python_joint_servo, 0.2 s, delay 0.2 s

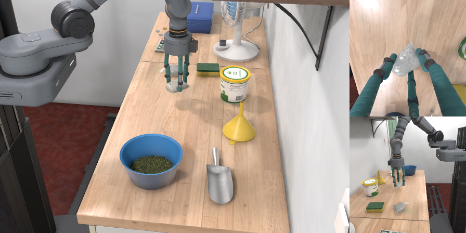R joints -35 -2 47 108 -8 29 72, 481 311 74, 0 0 -100, 67 74 0, 57. Torso joints 887. Camera 622 -1027 881, -9 81 -58, 99 11 0
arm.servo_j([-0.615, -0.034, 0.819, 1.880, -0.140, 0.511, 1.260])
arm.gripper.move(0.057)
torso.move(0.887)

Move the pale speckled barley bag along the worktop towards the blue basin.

arm.servo_j([-0.597, 0.059, 0.708, 2.215, -0.056, 0.254, 1.514])
arm.gripper.move(0.056)
